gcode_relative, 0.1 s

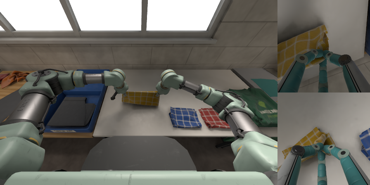R 569 -161 966, 39 0 -92, -85 -40 -36, 2, tips 0 -8 144, -1 5 146, -13 1 145. L 571 116 969, 39 1 -92, 0 100 1, 1, tips 0 5 147, 8 -4 148, -9 -7 147. Base. Head 0 49. Camera 106 0 1501, 66 0 -75, 0 -100 0

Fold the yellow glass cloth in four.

T1 G91 G1 X-9.3 Y-0.1 Z-8.2 A0.4 B0.2 C-0.5 S21.4
T2 G91 G1 X-9.3 Y-0.2 Z-7.8 A0.0 B0.7 C0.4 S32.0
